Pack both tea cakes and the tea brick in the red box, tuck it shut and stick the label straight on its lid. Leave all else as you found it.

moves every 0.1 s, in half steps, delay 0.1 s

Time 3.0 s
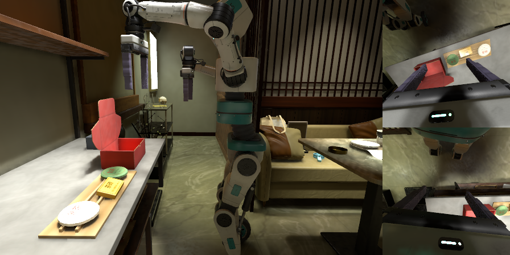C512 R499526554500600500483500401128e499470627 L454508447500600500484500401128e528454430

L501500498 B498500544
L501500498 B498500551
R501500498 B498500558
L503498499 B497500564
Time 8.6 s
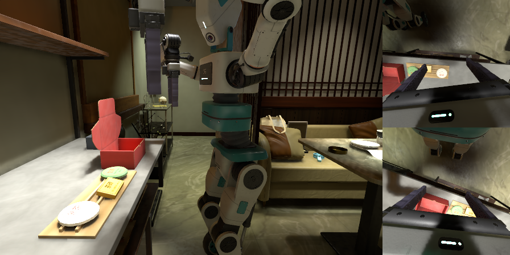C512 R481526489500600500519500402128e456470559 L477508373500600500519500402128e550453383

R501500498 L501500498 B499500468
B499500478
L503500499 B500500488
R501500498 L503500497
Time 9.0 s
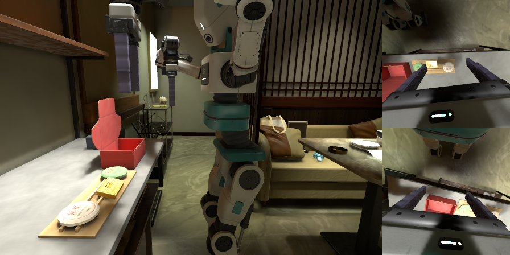C512 R480526497500600500509500400128e462470569 L464508382500600500509500400128e538453384

hold
hold
hold
hold
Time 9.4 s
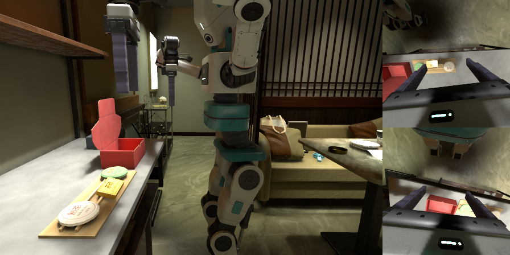C512 R480526497500600500508500400128e463470569 L463508382500600500509500400128e537454384

hold
L501502496
L508508488500496500500
L515518475500492500500
L523530463502490501500
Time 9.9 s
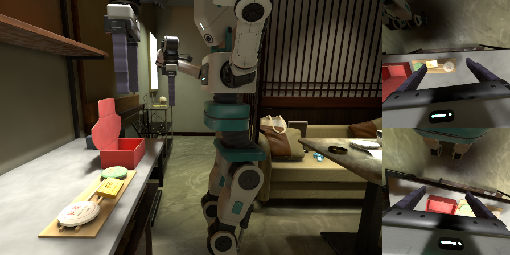C512 R480526497500600500508500400128e463470569 L464508381500600500510500400128e538454383

L529542457501488503500e532536479
L532556454502488501500e535544478
L533570456504488501500e534562473
L531586464504488499500e530572474
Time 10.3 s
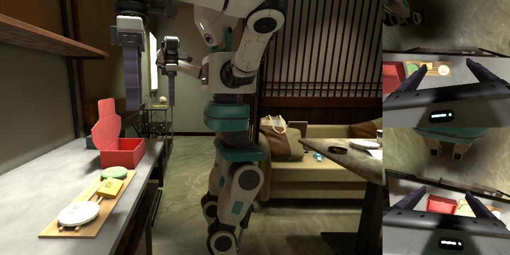C512 R480526497500600500508500400128e463470570 L470517372499600501518502402128e544462379

L524600478504490499500e525584477
L514610496507496498500
L500616519509502499500e504598487
L482618542506506500500e490608492
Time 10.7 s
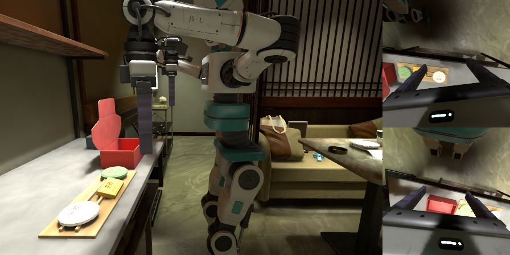C512 R480526497500600500508500400128e463470570 L475539367499600506525506403128e550481374

L461612567505512504500e470606501
L446602587505518504500e457596509
L432584604504522508500e444590517
L423564618501526511500e435580525
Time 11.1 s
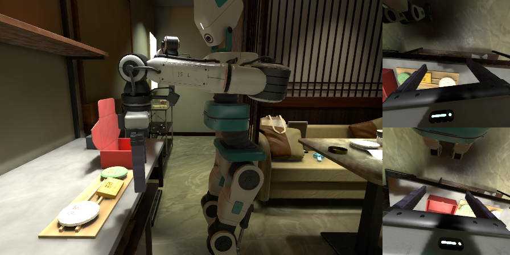C512 R480526497500600500508500400128e463470570 L468564381498599511516512402128e544504374

L420548627499530515500e427566530
L419528629497530516500e424552534
L422512628494530517500e422538537
L430498622494530517500e429526537
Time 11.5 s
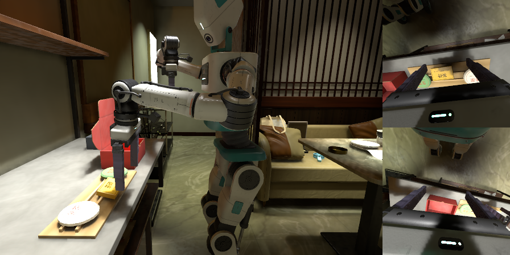C512 R480526497500600500508500400128e463470569 L450575408491599511493511401128e527519380

L441490609496528518500e438516534
L451486596496524518500e448510531
L462484578495518515500e457508528
L474486559496514511500e468502521
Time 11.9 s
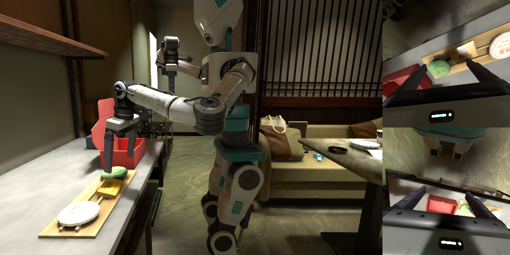C512 R480526497500600500508500400128e463470569 L436573432481598510472504404128e512523388

L484490537497510508500e479498512
L492494516
hold
L500500500
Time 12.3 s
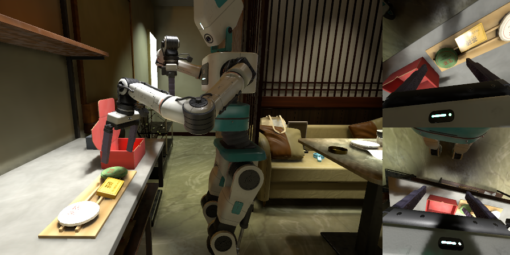C512 R480526497500600500508500400128e463470569 L432571441476597509464499407128e507524392

hold
hold
L496514501500500500493
L491528501
L491534503
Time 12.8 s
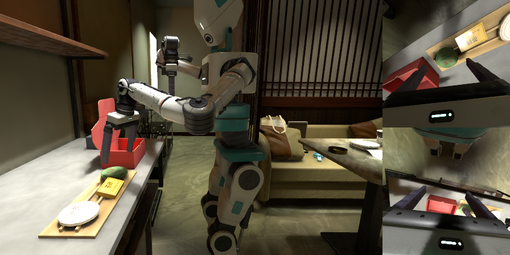C512 R480526497500600500508500400128e463470569 L432572441476597509464500407128e507524392

L490534505500500500493
L490536505
L489536503500500500493
L489536503
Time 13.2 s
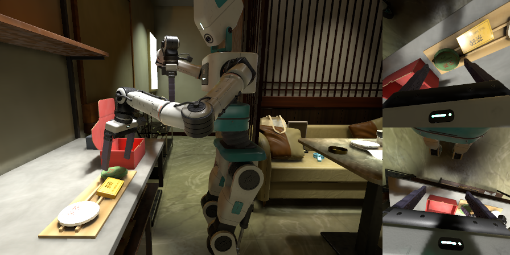C512 R480526497500600500508500400128e463470570 L429580442476597509464500407114e506527394

L490536505502500501493
L492534504
L493528502499500502493
L497516501
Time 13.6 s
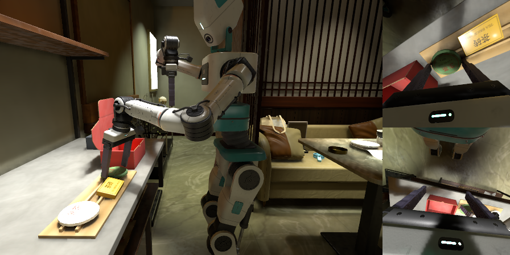C512 R480526497500600500508500400128e463470570 L427588443476597510464501407100e506530396

hold
hold
L501516503503500497493
hold
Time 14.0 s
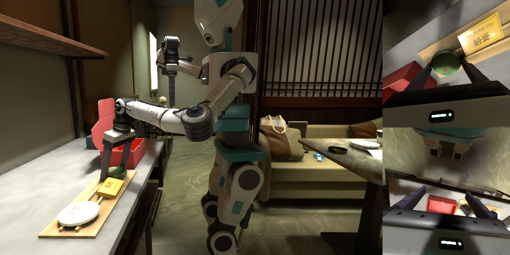C512 R480526497500600500508500400128e463470569 L427588443474596508465498407097e506530396

R495502503500498500500 L501510503
R484508522499492504500 L503484503
R472516546497484509500 L503454503503498497500
R467520561494480511500 L498440506503488499493
R468520563494478511500 L492444510500478500500
